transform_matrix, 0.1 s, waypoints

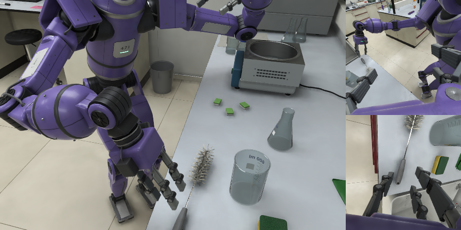R 727 -175 960, 32 31 -89, 70 56 45, 50. L 326 215 1249, -3 -87 -49, -99 -2 10, 128. Camera 1119 -385 1501, -70 41 -58, 51 86 0
right matrix: -0.639 0.698 0.323 0.727 0.768 0.558 0.313 -0.175 0.039 0.448 -0.893 0.960; gripper: 0.050
left matrix: 0.096 -0.995 -0.030 0.326 -0.489 -0.021 -0.872 0.215 0.867 0.098 -0.488 1.249; gripper: 0.128

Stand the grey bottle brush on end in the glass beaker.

right matrix: -0.635 0.702 0.324 0.734 0.772 0.554 0.311 -0.169 0.039 0.448 -0.893 0.935; gripper: 0.042
left matrix: 0.096 -0.995 -0.030 0.327 -0.489 -0.021 -0.872 0.215 0.867 0.098 -0.489 1.249
